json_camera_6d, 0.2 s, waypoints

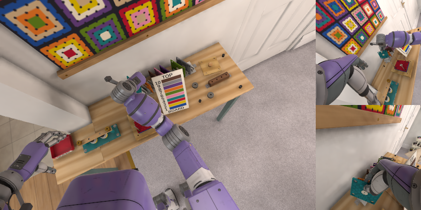R -122 -117 855, -23 8 97, 69 -69 22, 2, tips 15 37 124, 23 54 125, 6 55 125, -10 42 57. L -339 162 559, 8 18 98, -16 97 -17, 96, tips 15 12 123, 21 -106 124, 4 -106 125, -13 -107 122. Base. Camera 926, -16 -33 -93
{"right": {"position": [-0.122, -0.117, 0.855], "rotation": [-0.685, -0.721, -0.106, 0.691, -0.689, 0.218], "gripper": 0.002, "thumb": [0.015, 0.037, 0.124], "index": [0.023, 0.054, 0.125], "middle": [0.006, 0.055, 0.125], "ring": [-0.010, 0.042, 0.057]}, "left": {"position": [-0.339, 0.162, 0.559], "rotation": [0.984, 0.139, -0.111, -0.156, 0.973, -0.168], "gripper": 0.096, "thumb": [0.015, 0.012, 0.123], "index": [0.021, -0.106, 0.124], "middle": [0.004, -0.106, 0.125], "ring": [-0.013, -0.107, 0.122]}, "base": [0.000, 0.000, 0.000]}

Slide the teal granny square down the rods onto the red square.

{"right": {"position": [-0.117, -0.086, 0.833], "rotation": [-0.554, -0.812, -0.183, 0.676, -0.567, 0.472], "gripper": 0.000, "thumb": [0.016, 0.051, 0.120], "index": [0.022, 0.048, 0.123], "middle": [0.006, 0.049, 0.122], "ring": [-0.010, 0.042, 0.057]}, "left": {"position": [-0.338, 0.162, 0.559], "rotation": [0.985, 0.132, -0.108, -0.149, 0.975, -0.167], "gripper": 0.096, "thumb": [0.015, 0.012, 0.123], "index": [0.021, -0.106, 0.124], "middle": [0.004, -0.106, 0.125], "ring": [-0.013, -0.107, 0.122]}, "base": [0.000, 0.000, 0.000]}
